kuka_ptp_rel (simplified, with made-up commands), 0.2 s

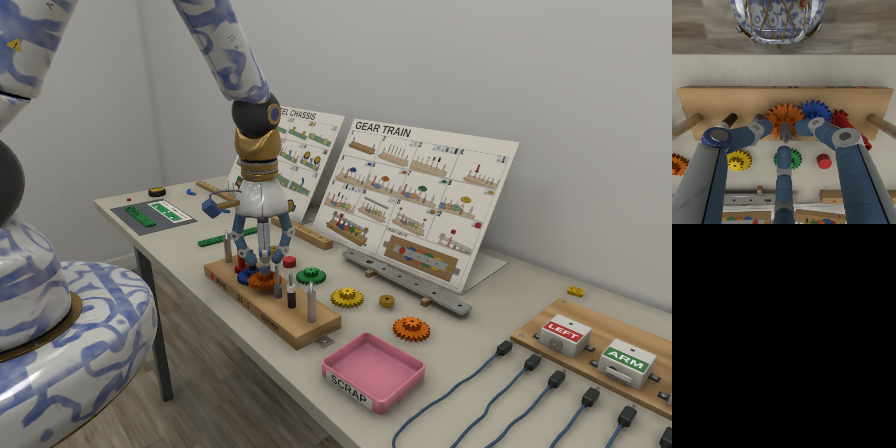R joints 12 25 18 125 -14 32 -42, 425 27 80, -1 0 -100, 51 86 0, 30, tips 0 -23 146, 20 11 146, -20 12 146. Torso joints 536. Base. Camera 65 -557 415, 62 69 -37, 74 -67 1

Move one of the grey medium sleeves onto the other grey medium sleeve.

PTP_REL {A1 -0.30, A2 0.88, A3 -0.41, A4 0.04, A5 -0.52, A6 -0.88, A7 0.38}
GRIP(27.1)
SET_middle({middle_x -1.4, middle_y 0.5, middle_z 0.9})
